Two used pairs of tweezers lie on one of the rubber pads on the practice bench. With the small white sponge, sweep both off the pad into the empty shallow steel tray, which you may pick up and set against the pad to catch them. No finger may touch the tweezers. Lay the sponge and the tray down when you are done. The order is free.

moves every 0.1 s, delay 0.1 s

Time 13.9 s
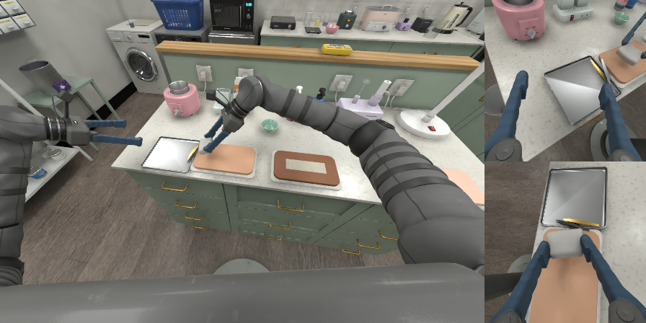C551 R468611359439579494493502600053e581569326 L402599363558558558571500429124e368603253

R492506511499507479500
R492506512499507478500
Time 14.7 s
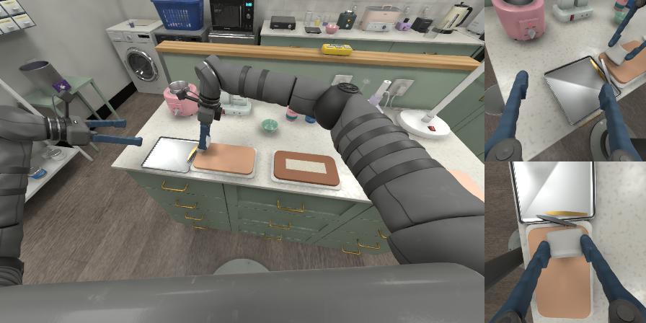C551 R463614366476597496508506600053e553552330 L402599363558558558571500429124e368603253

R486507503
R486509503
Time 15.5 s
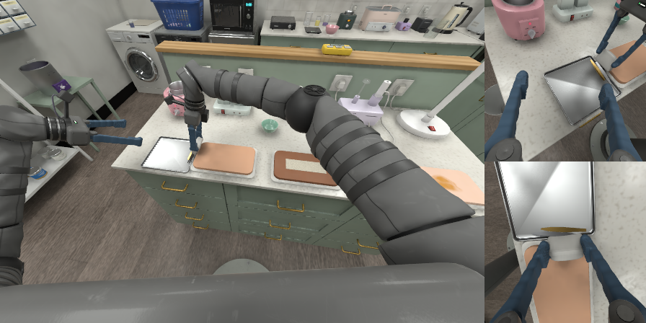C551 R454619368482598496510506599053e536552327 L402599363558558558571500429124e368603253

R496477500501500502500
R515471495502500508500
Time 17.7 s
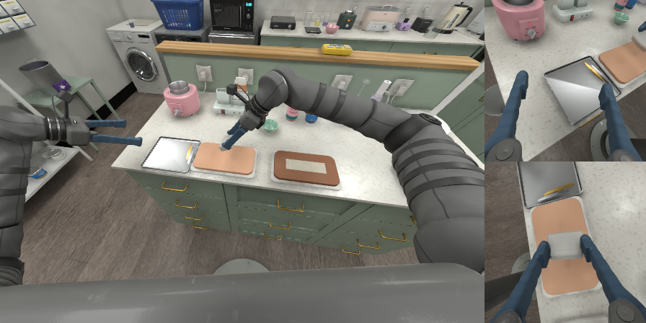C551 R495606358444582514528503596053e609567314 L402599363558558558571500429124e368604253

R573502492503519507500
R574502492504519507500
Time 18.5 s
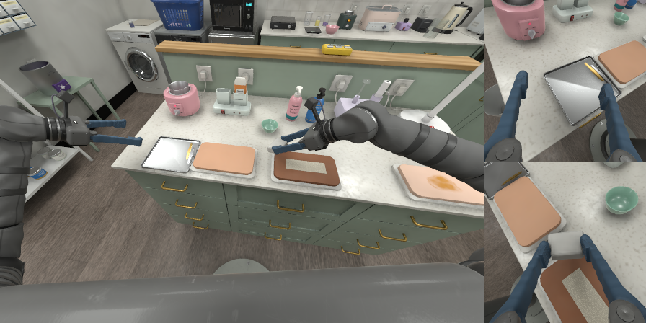C551 R542608353445570545565502576053e646564270 L402599363558557558571500429124e368604253

R575502492506519505500
R575502492506519505500
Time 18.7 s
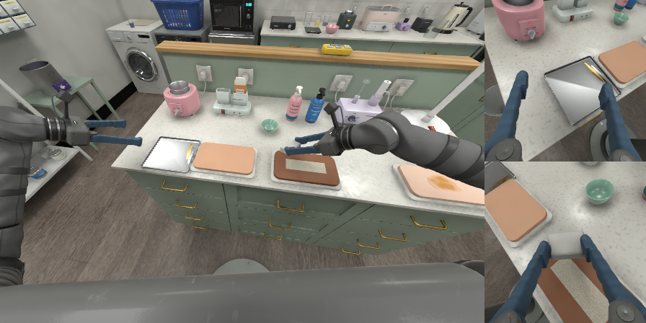C551 R554608352448567554573501568053e650559258 L402599363558557558571500429124e368604253

R575502492507519504500
R575502493507519504500
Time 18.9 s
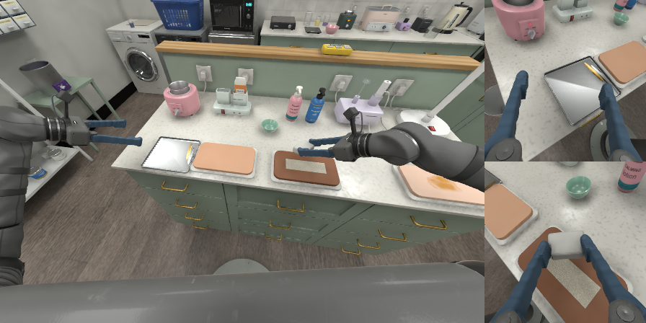C551 R563608351452564559578501562053e651555253 L402599363558557558571500429124e368604253

R575502492507519504500
R575502492507519503500
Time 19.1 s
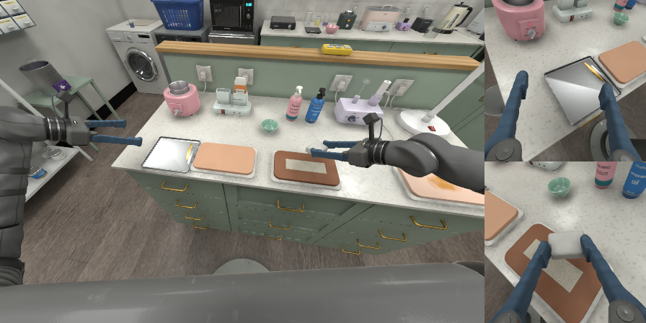C551 R578609350458560568586501551053e652544239 L402599363558557558571500429124e368604253

R575501491508519503500
R576502491508519502500e495506447
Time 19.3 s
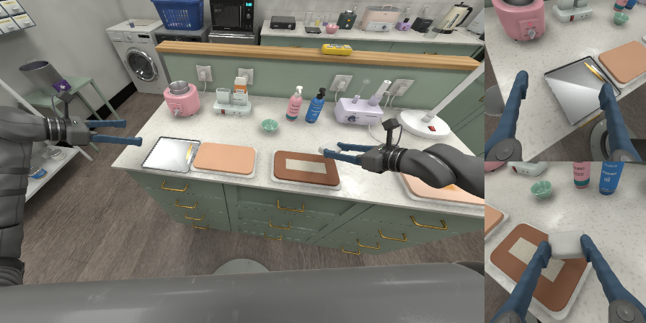C551 R587609349463557573590501544053e652541235 L402599363558557558571500429124e368604253

R575503491508519502500e494522446
R568507492507520502500e493535451
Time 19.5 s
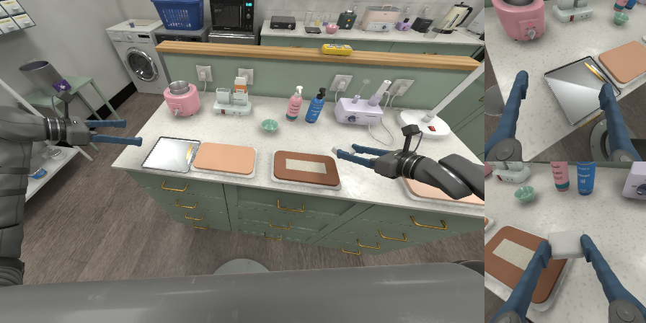C551 R602609347472552581595500532053e651542222 L402599363558557558571500429124e368604253

R559511494506519501500e492542459
R547516495505518501500e491550467
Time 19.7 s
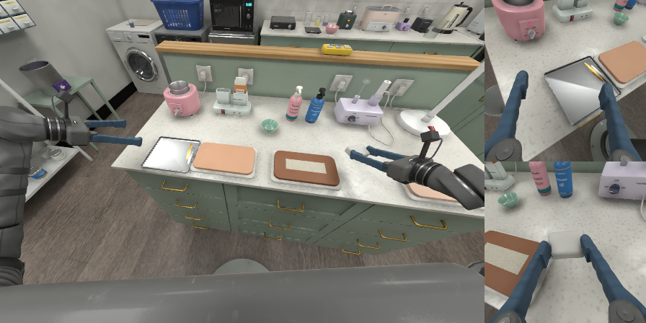C551 R611610346479550584597500525053e650545218 L402599363558557558571500429124e368604253

R531521496503516500500e489559474
R517525497502514500500e485569479
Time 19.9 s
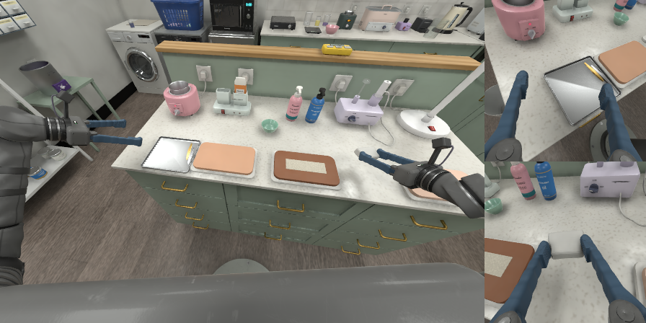C551 R619612345487547587599500515053e649552213 L402599363558557558571500429124e368604253

R509526499501513500500e479579482
R502527500500510500500e474579486
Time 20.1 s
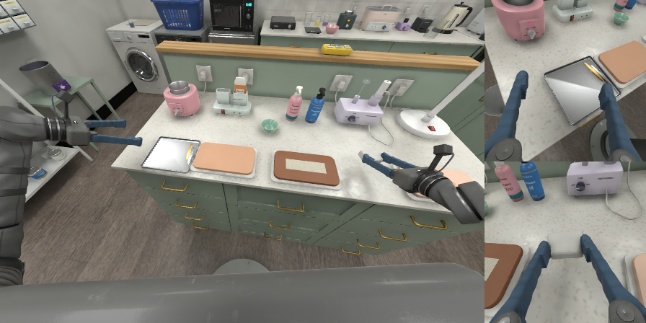C551 R623616344494546589600499507053e647562209 L402599363558557558571500429124e368604253

R499527501500507501500e474569491
R496524501500504501532e479550495
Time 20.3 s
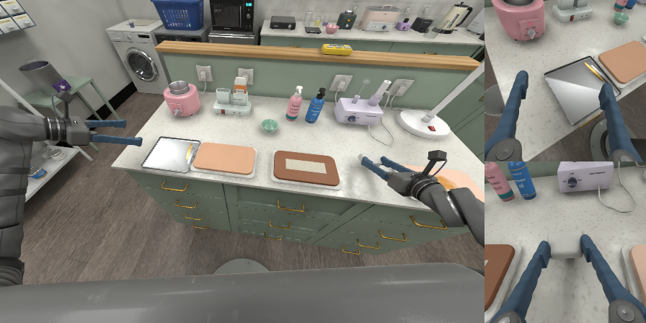C551 R624621344501545589600499499053e641581205 L402599363558557558571500429124e368604253

Re487528498
hold
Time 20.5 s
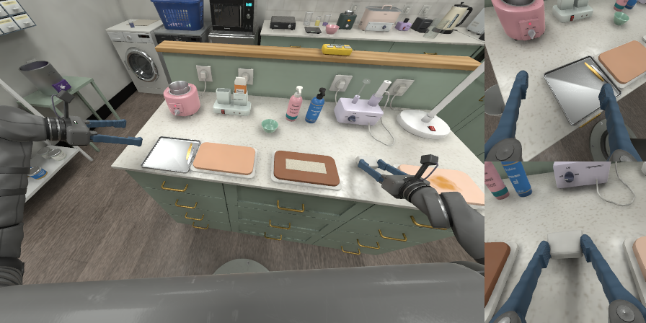C551 R624625344503545589600500497053e638587205 L402599363558558558571500429124e368604253

hold
R500501500
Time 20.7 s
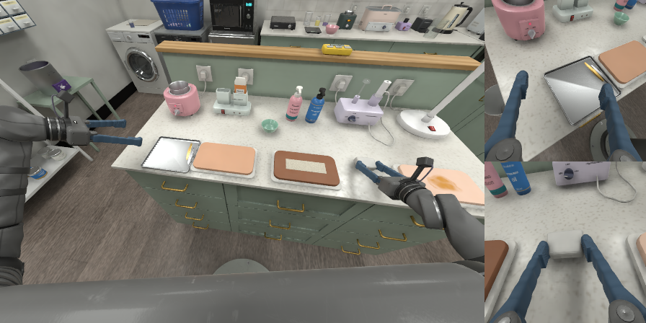C551 R623626344503545589600500496077e638588205 L402599363558558558571500429124e368604253

hold
hold
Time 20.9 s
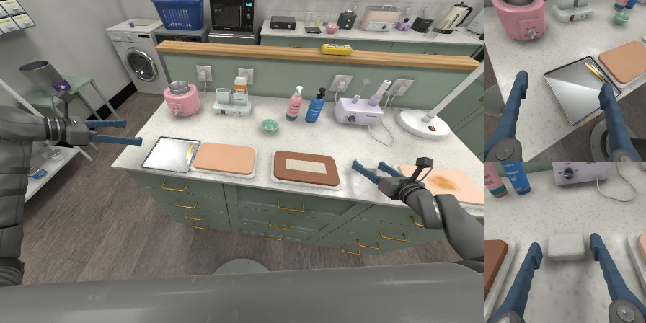C551 R623626344503545589600500496085e638588205 L402599363558557558571500429124e368604253

hold
R500490499500498500500e501496498
R500480497500496500500e504488496
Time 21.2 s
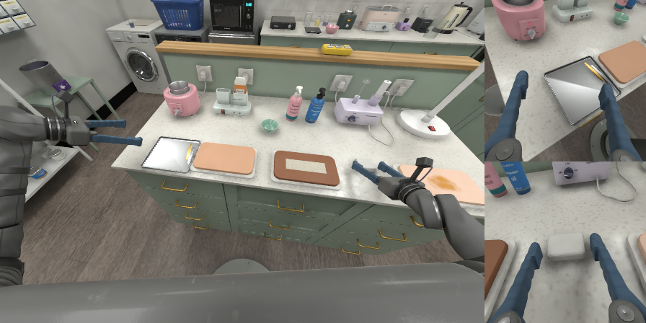C551 R623626344503545589600500497085e638588204 L402599363558557558571500429124e368604253

R499466495500492500500e511468494
R498457493499489500500e517448495
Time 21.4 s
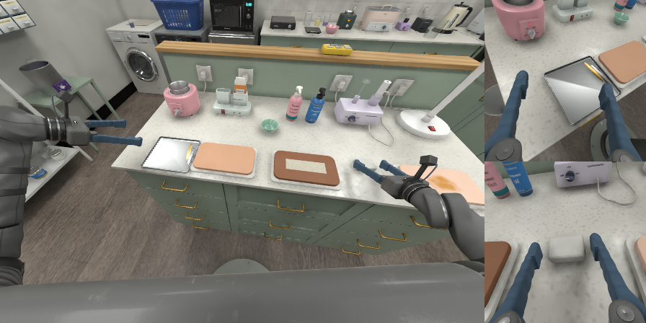C551 R624621343500545589600500500085e639584203 L402599363558557558571500429124e368604253

R497453493500486500500
R495454494500484500500
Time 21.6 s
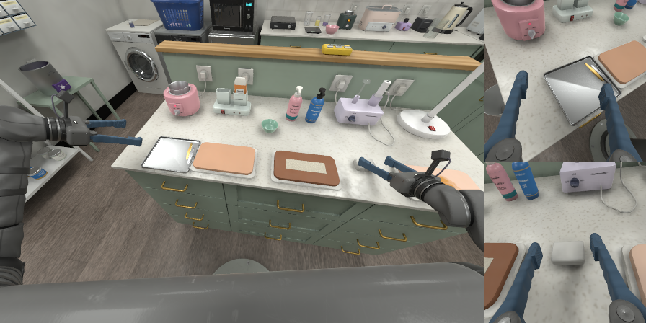C551 R624614342494546589600500507085e642574202 L402599363558557558571500429124e368604253

R496460496500485500500
R496467497501488500500
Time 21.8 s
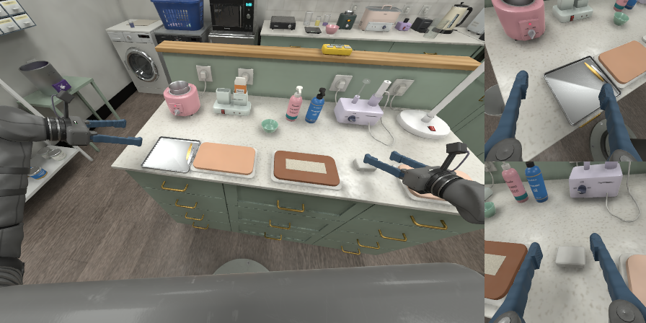C551 R623608341488546588599500514085e643568202 L402599363558557558571500429124e368604253

R497478499501492501500
hold
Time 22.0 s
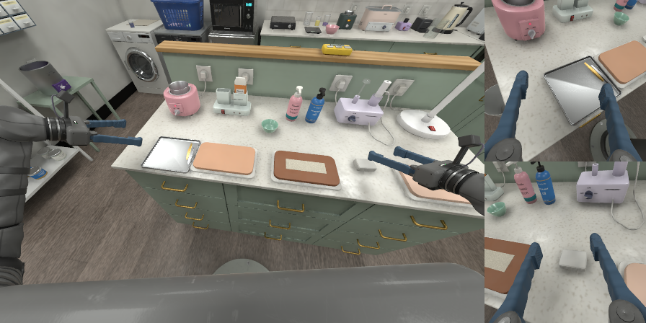C551 R623603340482546587598500520085e645558203 L402599363558557558571500429124e368604253

hold
R500498500
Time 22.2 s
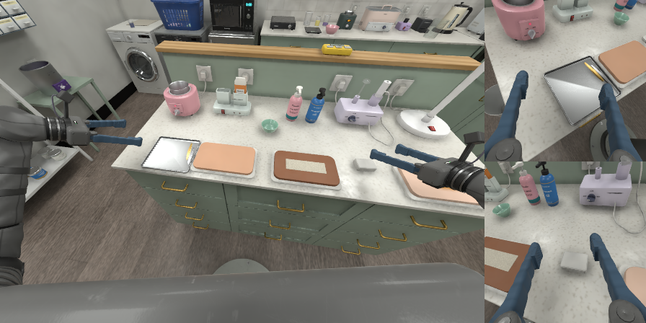C551 R622601340480545587597500522085e646553203 L402599363558557558571500429124e368604253

hold
hold
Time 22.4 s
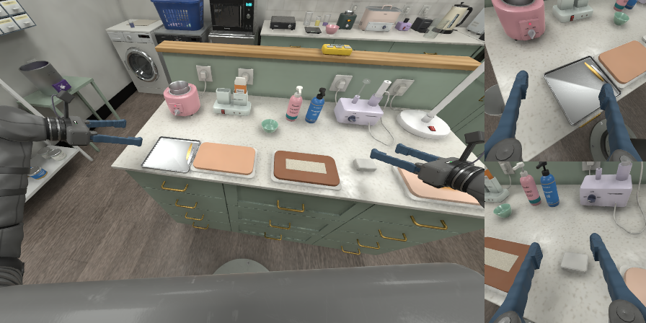C551 R623601340480545587597500522085e646553203 L402599363558557558571500429124e368604253

hold
hold
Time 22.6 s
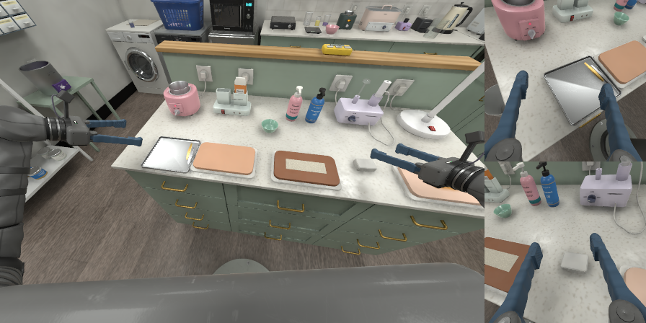C551 R622601340480545587597500522085e646553203 L402599363558557558571500429124e368604253

hold
hold
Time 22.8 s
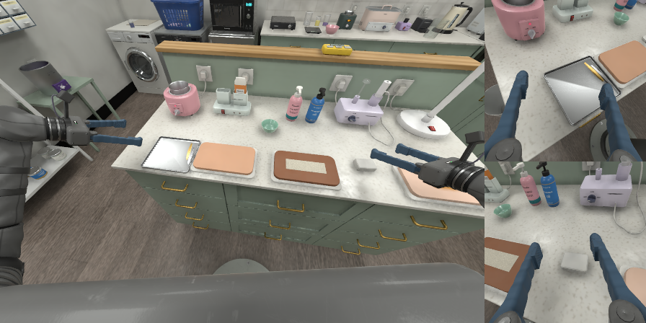C551 R622601340480545587597500522085e646553203 L402599363558557558571500429124e368604253

hold
hold
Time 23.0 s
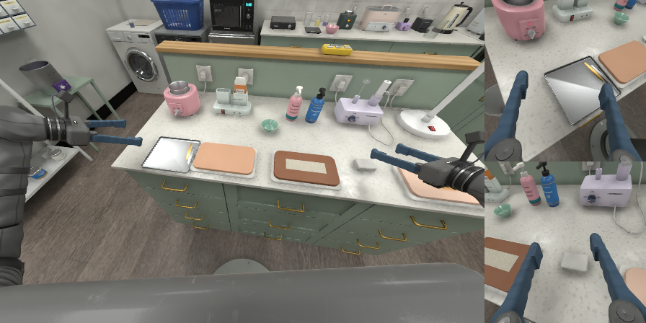C551 R622601340480545587597500522085e646553203 L402599363558557558571500429124e368604253

hold
hold
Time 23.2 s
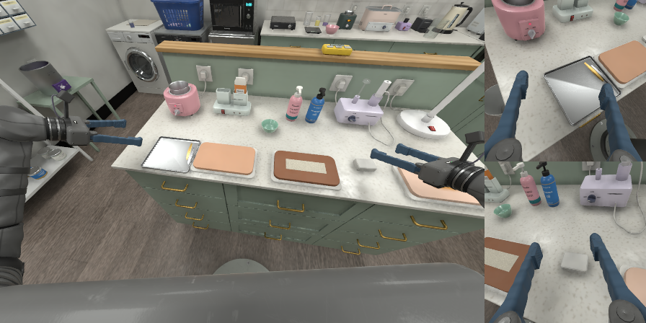C551 R622601340480545587597500522085e646553203 L402599363558557558571500429124e368604253

done
